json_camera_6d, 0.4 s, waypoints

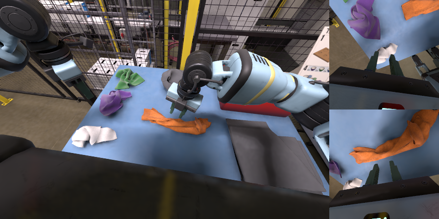R 49 13 450, -17 56 81, 89 44 -12, 30. L -272 -62 384, 1 58 81, 66 61 -44, 31. Base. Head 8 54. Camera 500, 0 -58 -81
{"right": {"position": [0.049, 0.013, 0.450], "rotation": [0.420, -0.705, 0.571, 0.891, 0.438, -0.115], "gripper": 0.030}, "left": {"position": [-0.272, -0.062, 0.384], "rotation": [0.751, -0.541, 0.379, 0.660, 0.607, -0.443], "gripper": 0.031}, "base": [0.000, 0.000, 0.000], "head": [0.148, 0.951]}

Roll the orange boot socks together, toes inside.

{"right": {"position": [-0.042, 0.002, 0.502], "rotation": [0.234, -0.783, 0.576, 0.969, 0.239, -0.069], "gripper": 0.030}, "left": {"position": [-0.272, -0.062, 0.384], "rotation": [0.751, -0.542, 0.378, 0.660, 0.606, -0.443], "gripper": 0.031}, "base": [0.000, 0.000, 0.000], "head": [0.145, 0.951]}
